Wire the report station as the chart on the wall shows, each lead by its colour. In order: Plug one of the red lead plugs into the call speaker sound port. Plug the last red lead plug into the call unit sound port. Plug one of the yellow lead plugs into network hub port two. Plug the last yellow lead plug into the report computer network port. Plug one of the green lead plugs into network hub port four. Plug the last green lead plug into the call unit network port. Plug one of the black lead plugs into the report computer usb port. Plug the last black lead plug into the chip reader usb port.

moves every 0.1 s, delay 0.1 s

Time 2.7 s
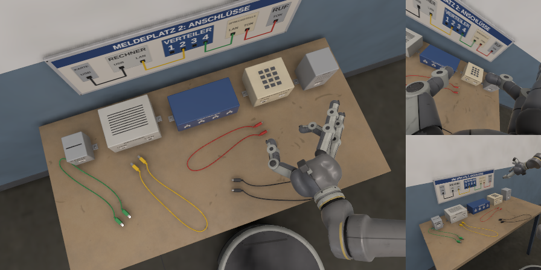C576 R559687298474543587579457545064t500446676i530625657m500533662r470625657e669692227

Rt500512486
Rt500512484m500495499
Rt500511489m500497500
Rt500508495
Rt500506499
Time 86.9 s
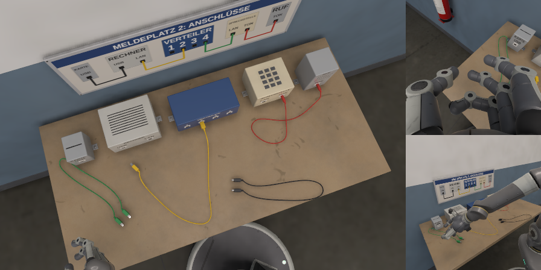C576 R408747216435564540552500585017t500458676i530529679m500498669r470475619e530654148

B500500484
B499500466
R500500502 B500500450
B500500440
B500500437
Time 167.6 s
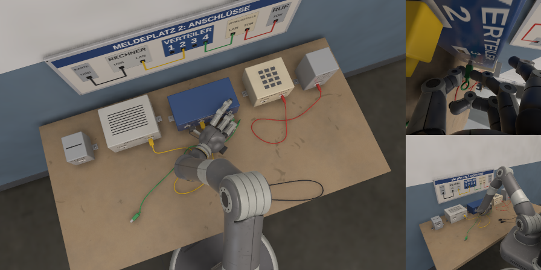C576 R531786340558529576513405527006t500473681i530578677m500502670r470475619e527678260

R500501504501499500500
hold
hold
Rt500501500i500497503m500512506
Rt500501500i500501502m500512505
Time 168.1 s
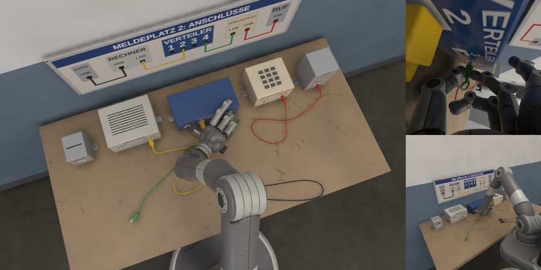C576 R531787340557529577513404526006t500473681i530578677m500502670r470475619e525678260

R500500503t500500499i500502501m500514506
Rt500500499i500506499m500511502
Rt500501500i500506499m500510501
Rt500501500i500506499m500509500
Rt500501500i500505499m500507500
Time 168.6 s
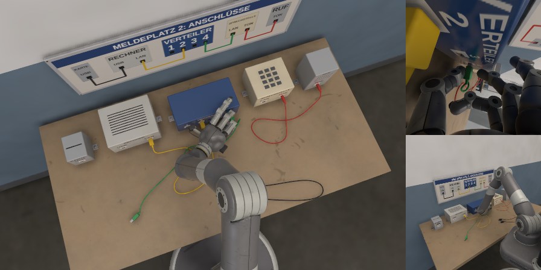C576 R531786341557529577513404526023t500473681i530582679m500519676r470475619e525678259

Ri500505499
Ri500505499
Ri500504499
Ri500504499
Ri500504499
R500501501501501501500i500504499
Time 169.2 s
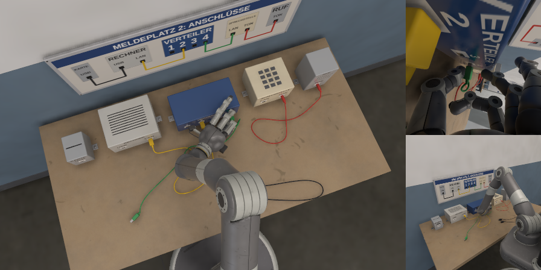C576 R531787341557529577513404526030t500473681i530591677m500526676r470475619e525678259

R501502500500501507500i500504499
R501504500500500514500i500504499
R502503498500500518500
R502502497499499519500i500501500m500500501
R502500496499499519500
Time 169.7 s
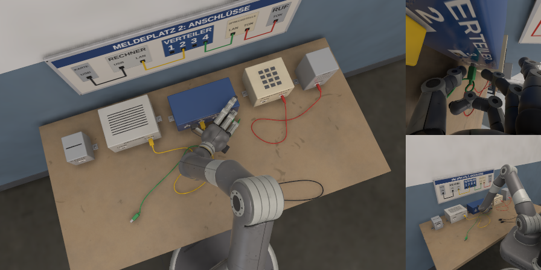C576 R531788341550541576533410527029t500474681i530597675m500526676r470475619e533675257

R503500495499499519500m500500501
R503500495499499519500m500500501
R504500495499500519500m500500501
R504499496499500519500
R504499495499499519500
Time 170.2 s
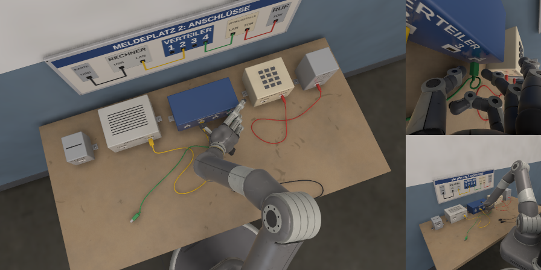C576 R532789338532557575563427528029t500474681i530597675m500526677r470475619e551669248

R504499495499499519500
R504499495499499520500
R504499496499499520500e541505477
R504500496499499519500e551516477
R503500497499498519500e558527476
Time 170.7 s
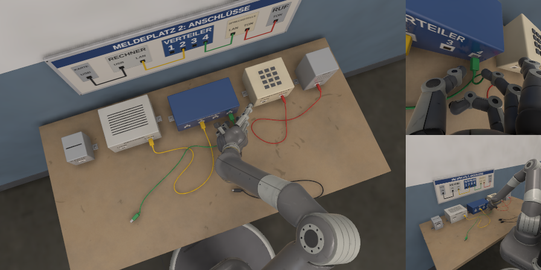C576 R534788336509566574584455530029t500474681i530597675m500526678r470475619e569668236

R504500498499498519500e560535473
R506499498499499519500e558541472
R506500499500499520500e553545471
R505500500500499519500e544544473
R504500499500499517500e534539476
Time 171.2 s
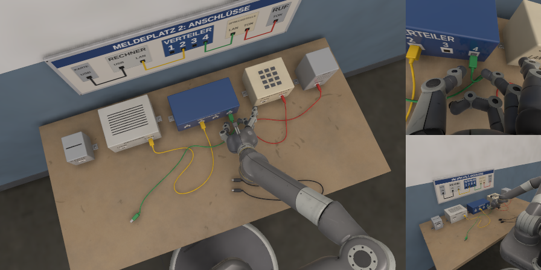C576 R535788334484567572594488532029t500474681i530597675m500526678r470475619e599686223

R503500499500500511500e520524485
hold
hold
hold
R500500500t500510495m500493501
hold
